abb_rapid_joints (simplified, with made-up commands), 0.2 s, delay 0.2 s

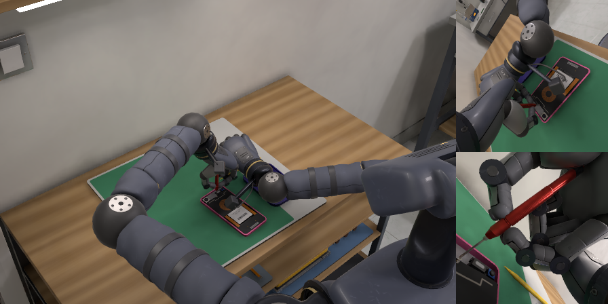R joints 69 12 -92 79 -20 -60 83, 718 37 835, 77 -5 -64, 62 31 73, 0, tips 35 65 102, 21 42 64, 5 40 64, -10 38 59, -22 38 55. L joints 95 32 -98 80 106 -62 -40, 596 111 843, 7 23 -97, -13 97 21, 0, tips 16 -36 106, 18 -57 108, 6 -45 63, -10 -43 56, -22 -42 51. Torso joints 560. Base. Camera -283 470 1796, 69 -31 -66, -39 -92 2
T_ROB_R: MoveAbsJ [69.5,12.4,-91.7,78.8,-19.6,-59.5,83.4], v10, fine, tool0;
T_ROB_R: g_MoveTo 0.0;
T_ROB_R: Set_thumb [34.7,65.1,102.0];
T_ROB_R: Set_index [20.7,41.7,63.9];
T_ROB_R: Set_middle [5.4,40.0,64.2];
T_ROB_R: Set_ring [-9.9,38.0,59.0];
T_ROB_R: Set_little [-22.1,37.8,54.8];
T_ROB_L: MoveAbsJ [94.7,32.2,-98.4,80.2,105.9,-62.0,-40.3], v10, fine, tool0;
T_ROB_L: g_MoveTo 0.0;
T_ROB_L: Set_thumb [16.0,-36.0,106.4];
T_ROB_L: Set_index [18.5,-56.6,107.9];
T_ROB_L: Set_middle [5.9,-45.2,63.0];
T_ROB_L: Set_ring [-10.3,-42.7,55.7];
T_ROB_L: Set_little [-22.1,-41.8,51.1];
Set_torso [560.4];
Set_base [0.0,0.0,0.0];

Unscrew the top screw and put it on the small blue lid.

T_ROB_R: MoveAbsJ [69.4,12.5,-91.7,78.9,-19.6,-59.6,83.4], v10, fine, tool0;
T_ROB_R: Set_thumb [34.3,65.5,101.7];
T_ROB_R: Set_index [20.6,41.7,64.5];
T_ROB_R: Set_middle [5.4,39.7,64.3];
T_ROB_R: Set_ring [-9.9,38.0,58.9];
T_ROB_R: Set_little [-21.8,37.4,55.0];
T_ROB_L: MoveAbsJ [97.2,32.9,-102.3,84.1,100.4,-57.8,-21.9], v80, fine, tool0;
T_ROB_L: Set_thumb [16.9,-44.4,101.5];
T_ROB_L: Set_index [19.4,-52.5,106.0];
T_ROB_L: Set_middle [6.0,-45.0,63.0];
T_ROB_L: Set_ring [-10.6,-42.1,56.2];
T_ROB_L: Set_little [-21.7,-41.7,51.2];
